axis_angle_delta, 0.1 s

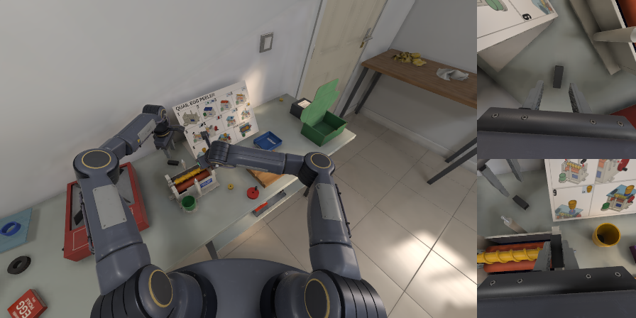R 568 144 921, 50 36 -79, 59 -81 0, 19. L 650 330 890, 0 0 -100, -100 10 0, 44. Base. Camera 50 1 1552, 64 0 -77, 0 -100 0

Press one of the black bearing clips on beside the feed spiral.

right position: 0.2 0.1 -1.6; rotation: -0.67 0.74 -0.01 0.9; gripper: 0.9
left position: 0.0 0.0 0.0; rotation: -0.46 0.88 -0.09 0.1
base: 0.0 0.0 0.0
